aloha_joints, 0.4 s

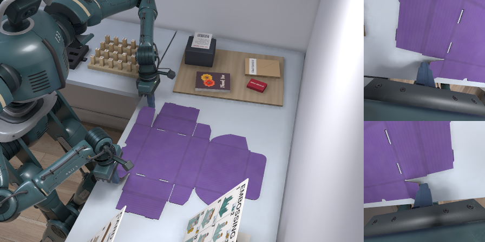R joints 49 37 -62 116 61 -94 57, 398 -110 45, 8 15 -99, 17 -98 -13, 0. L joints 80 72 -101 133 68 -68 75, 336 245 45, 14 -11 -99, 17 -98 13, 0. Torso joints 373. Base. Camera 942 -793 1170, -30 64 -71, 90 44 2
[1.393, 1.259, -1.771, 2.325, 1.194, -1.188, 1.309, 0.00, 0.861, 0.652, -1.074, 2.021, 1.064, -1.645, 1.000, 0.00, 0.373, 0.000, 0.000, 0.000]

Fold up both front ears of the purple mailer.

[1.435, 1.142, -1.757, 2.335, 1.226, -1.167, 1.432, 0.00, 0.896, 0.552, -1.087, 2.018, 1.094, -1.639, 1.082, 0.00, 0.376, 0.000, 0.000, 0.000]
